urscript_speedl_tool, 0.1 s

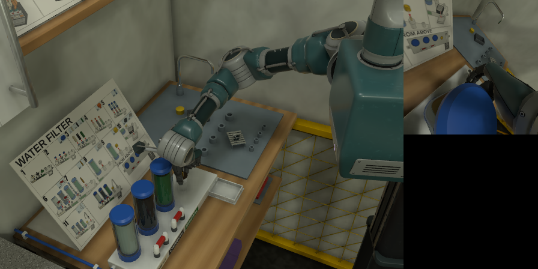R -71 878 877, 0 100 0, 16 0 99, 29, tips 14 25 124, 24 70 126, 6 68 125, -10 42 56, -22 42 51. Base. Camera 962, -1 64 77, 100 2 0

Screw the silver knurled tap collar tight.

speedl(in_tool([0.004, -0.001, -0.001, 0.01, -0.01, -0.38]), a=5)
rq_move(169)
set_thumb([-0.001, -0.016, -0.001])
set_index([0.000, 0.000, 0.000])
set_middle([0.000, 0.000, 0.000])
set_ring([0.000, 0.000, 0.000])
set_little([0.000, 0.000, 0.000])
set_base([0.000, 0.000, 0.00])
